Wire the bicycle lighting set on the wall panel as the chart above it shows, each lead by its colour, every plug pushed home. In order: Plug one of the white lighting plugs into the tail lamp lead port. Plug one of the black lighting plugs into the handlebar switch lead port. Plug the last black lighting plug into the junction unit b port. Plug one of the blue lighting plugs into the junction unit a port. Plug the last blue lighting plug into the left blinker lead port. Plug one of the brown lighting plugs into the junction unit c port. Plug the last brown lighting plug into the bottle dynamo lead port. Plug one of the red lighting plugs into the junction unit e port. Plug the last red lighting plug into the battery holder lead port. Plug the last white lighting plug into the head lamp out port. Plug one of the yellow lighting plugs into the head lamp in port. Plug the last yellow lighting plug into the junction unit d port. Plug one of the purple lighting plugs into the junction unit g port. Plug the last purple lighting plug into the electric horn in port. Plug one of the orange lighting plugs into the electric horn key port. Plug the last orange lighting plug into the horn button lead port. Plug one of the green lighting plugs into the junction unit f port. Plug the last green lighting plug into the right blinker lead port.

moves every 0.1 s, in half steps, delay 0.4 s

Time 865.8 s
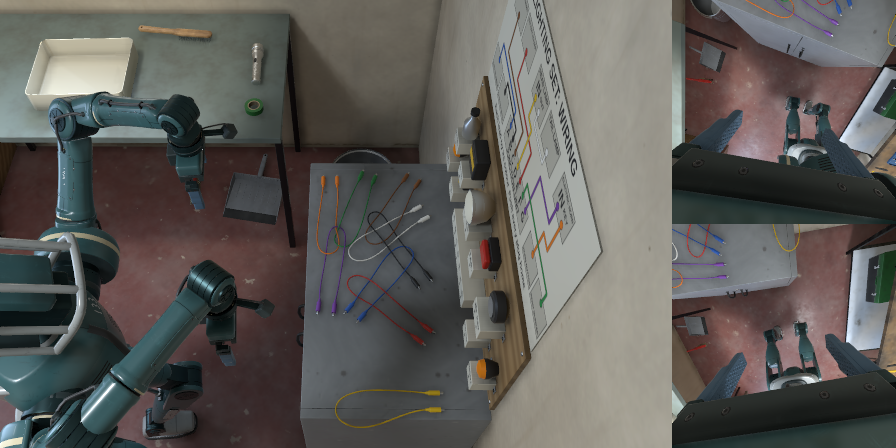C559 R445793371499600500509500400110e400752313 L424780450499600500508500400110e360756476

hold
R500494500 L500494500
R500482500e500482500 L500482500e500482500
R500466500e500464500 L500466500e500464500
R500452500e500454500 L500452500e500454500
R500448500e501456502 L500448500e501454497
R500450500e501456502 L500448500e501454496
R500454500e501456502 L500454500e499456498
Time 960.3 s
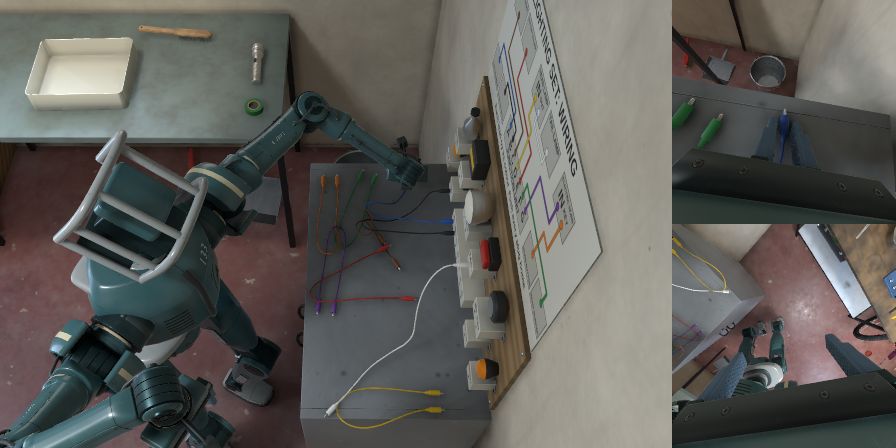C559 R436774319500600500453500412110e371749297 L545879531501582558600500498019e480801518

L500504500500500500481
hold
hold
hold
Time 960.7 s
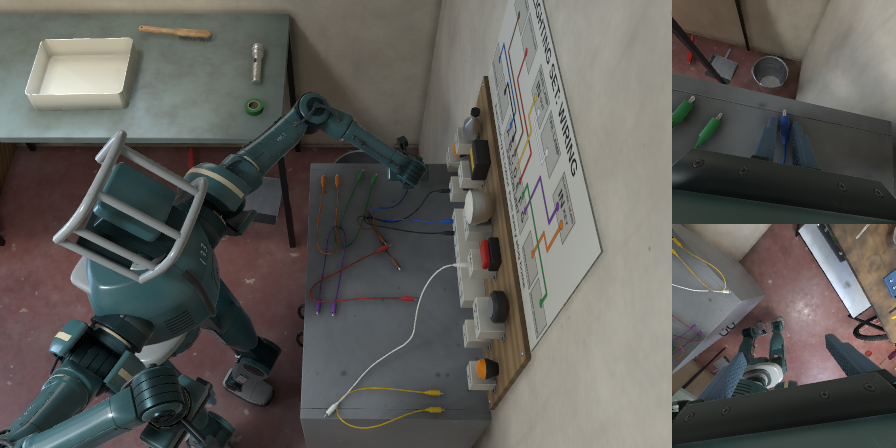C559 R436774319500600500453500412110e371749297 L545879531499582558600500501019e481801517

hold
hold
hold
L504478492500506500500
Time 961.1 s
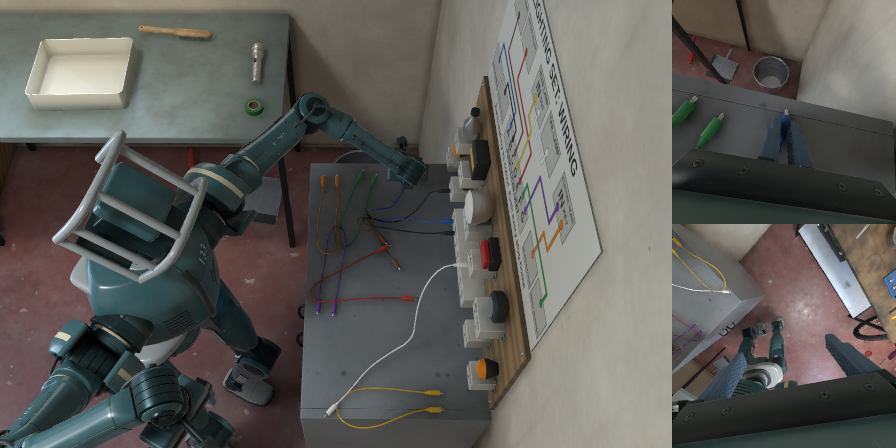C559 R436774319500600500453500412110e371749297 L544879531499582558600501502011e481801517

L503450484499516498500
L502426482499536498500
L503420484500554500500
L507430489502564499500
L508446493502568499500e429516535
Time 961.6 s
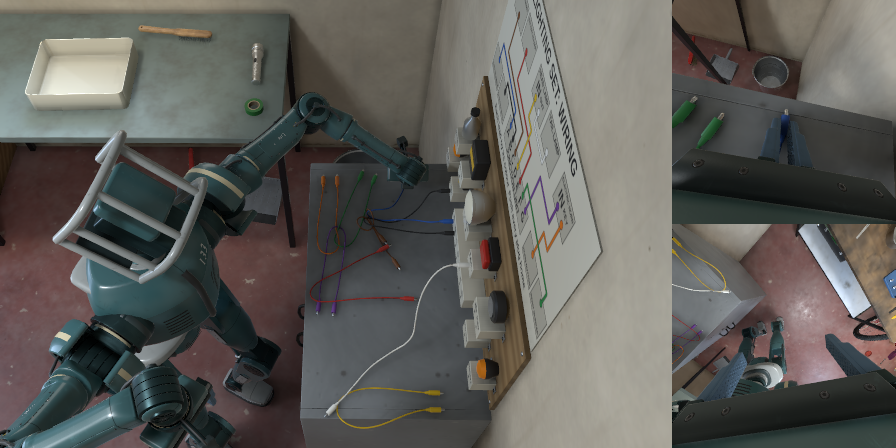C559 R436774319499600500453499412110e371749297 L545876530500582558600501498011e478801519

L511456494502570499500e432524530
L512460492502570499500
L512466492502570499500
L509472490500568500500
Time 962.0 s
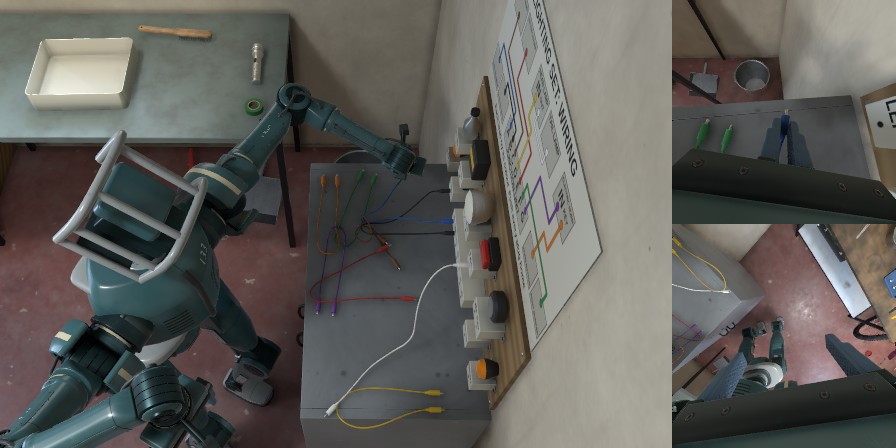C559 R436774319499600500453500412110e371749297 L546863527519582554594500466011e468801526

L509478490499568498500
L511484490501568497500
L520494491502568499500e484508503
L532504493502562499500e506508498
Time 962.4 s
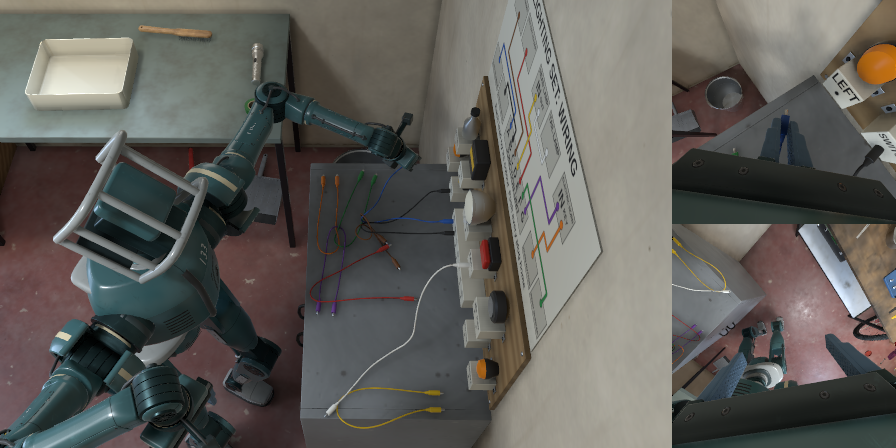C559 R436774319499600500453500412110e371749297 L548854526545582535561501421011e452806531

L549512494502544499500
L556520496502524499500
L543518496
L523510499500502500500
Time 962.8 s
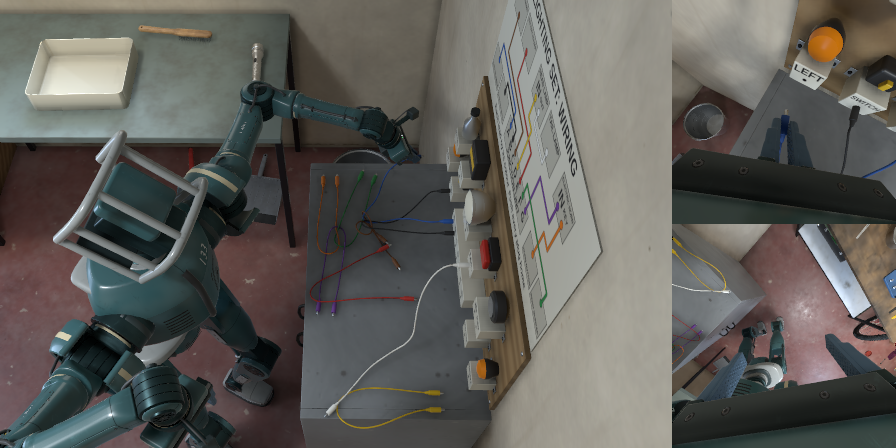C559 R436774319500600500453500412110e371749297 L552852524556582509517500401011e448807532

L508504499
L503502501
hold
hold
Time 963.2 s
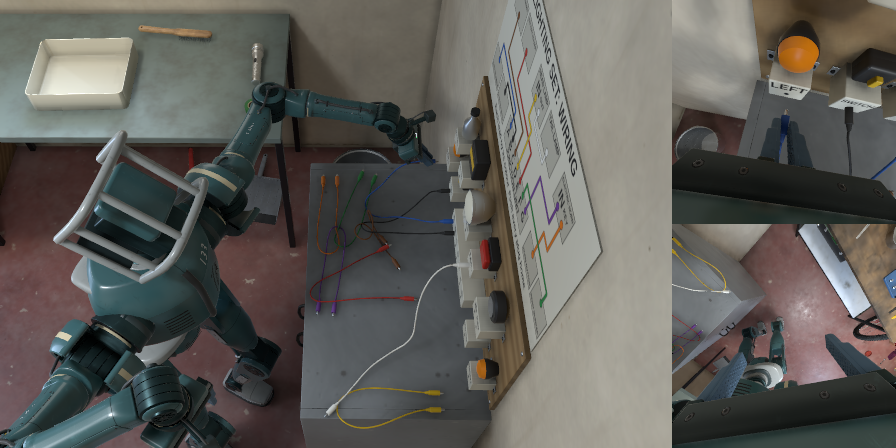C559 R436774319499600500453500412110e371749297 L561855523557582500501500400011e455806531

L509502508
L519502513
L522502509
L520502504
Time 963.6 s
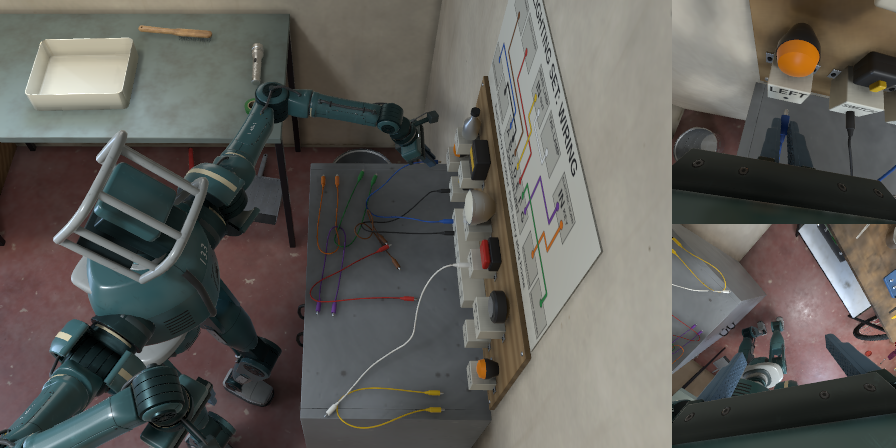C559 R436774319500600500453500412110e371749297 L562855523557582500500500400011e456805530

L522500501
L523500500
L534500499501500497500
L542502500
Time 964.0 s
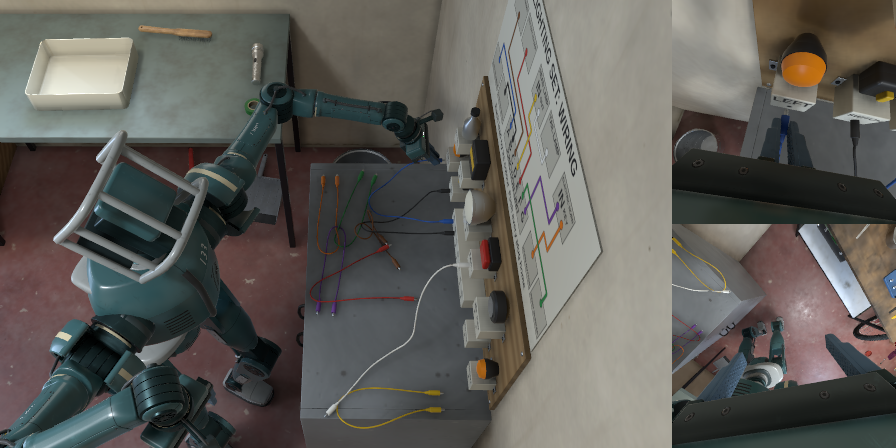C559 R436774319499600500453500412110e371749297 L565856525557582500500500400011e459804529

L542500498
L529500505
hold
hold
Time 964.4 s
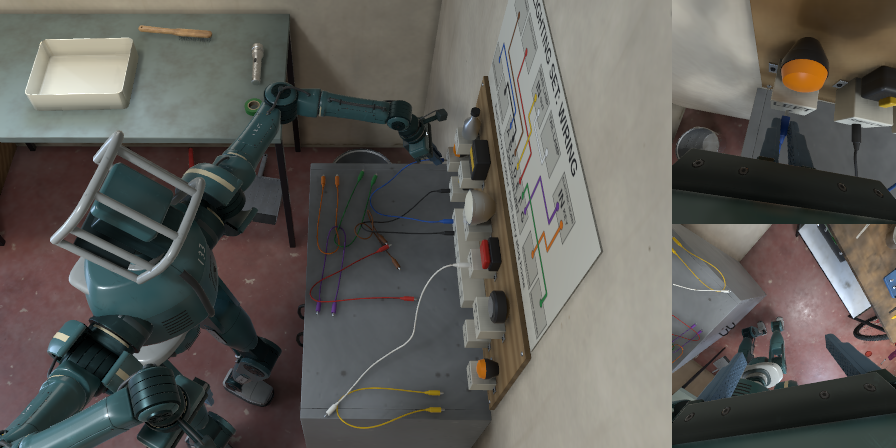C559 R435774319500600500453500412110e371749297 L568856525555583499499500400012e465803527

L520500504
L518502502
L522502503
L526502502
hold
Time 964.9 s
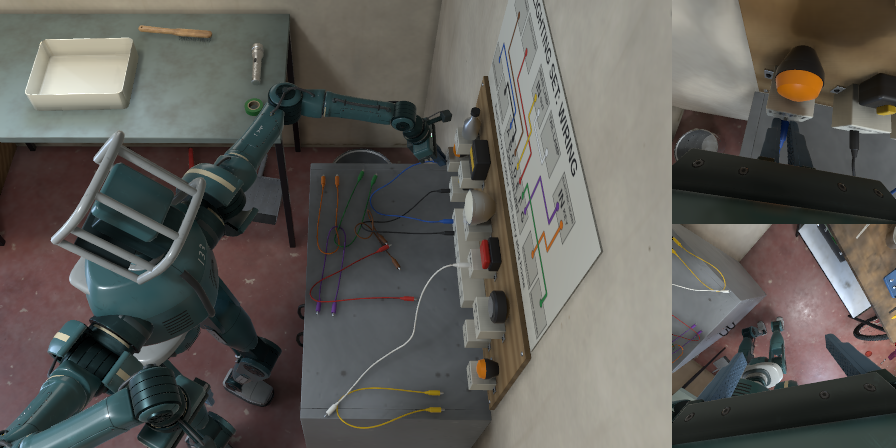C559 R435774319500600500453500412110e371749297 L569856524555584499499500400011e466802527

hold
L522498503
L518496504
L522496503
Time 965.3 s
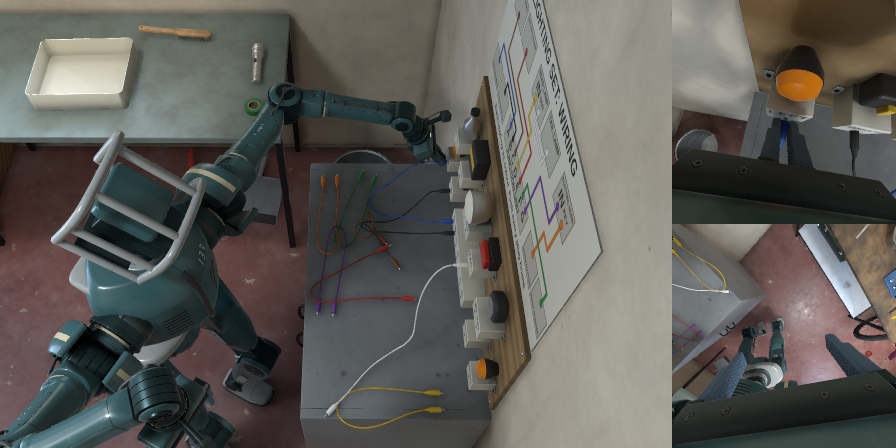C559 R435774319500600500453500412110e371749297 L569856524555584500499500400011e466802527

L526496502
hold
hold
hold
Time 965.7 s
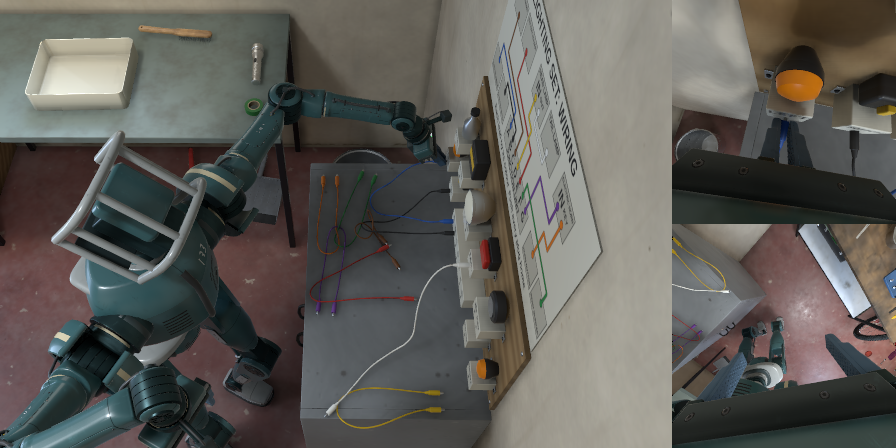C559 R436774319500600500453500412110e371749297 L569856524555584500499500400011e465803527

L515496499
L506496498
L503496497
L503496497
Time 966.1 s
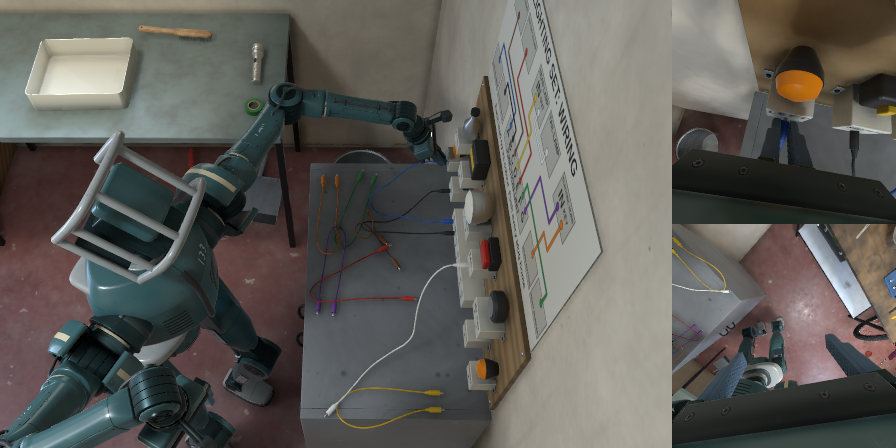C559 R435774319500600500453500412110e371749297 L569856524554584500499500400011e466802527

hold
hold
L506494498
L508492497
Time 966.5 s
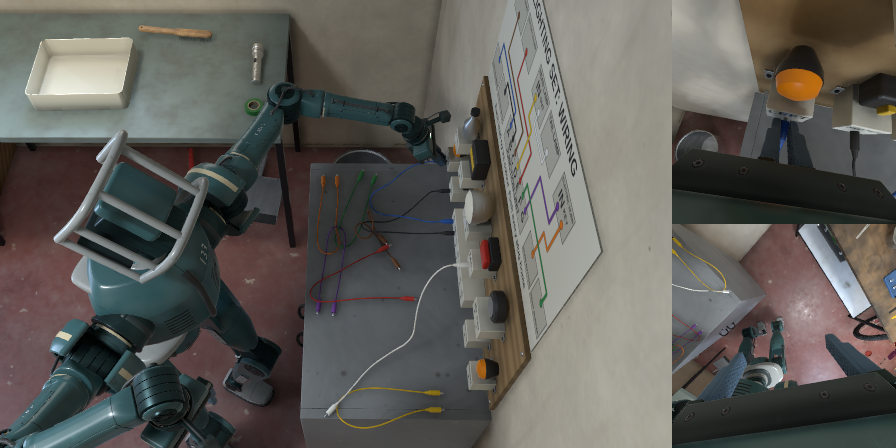C559 R436774319500600500453499412110e371749297 L569856524556583501500501400011e464803527

L510490499
L516492499
L525494498
L531494498
L534496499
hold
